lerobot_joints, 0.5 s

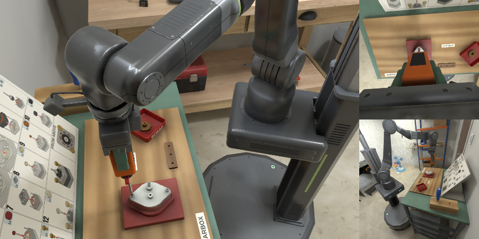R joints -63 32 66 0 81 38, 367 450 1079, 1 0 -100, 42 -91 0, 42. Torso joints 435. Base. Camera 178 780 1564, 15 -67 -73, -98 -22 0
{"j1.pos": -62.8, "j2.pos": 32.5, "j3.pos": 65.9, "j4.pos": -0.4, "j5.pos": 81.4, "j6.pos": 38.1, "grip.pos": 38, "t1.pos": 434.8, "forward.pos": 0.0, "left.pos": 0.0, "turn_left.pos": 0.0}

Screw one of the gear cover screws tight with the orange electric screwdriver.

{"j1.pos": -62.9, "j2.pos": 33.0, "j3.pos": 66.8, "j4.pos": -0.4, "j5.pos": 80.1, "j6.pos": 38.2, "grip.pos": 29, "t1.pos": 434.4, "forward.pos": 0.0, "left.pos": 0.0, "turn_left.pos": 0.0}
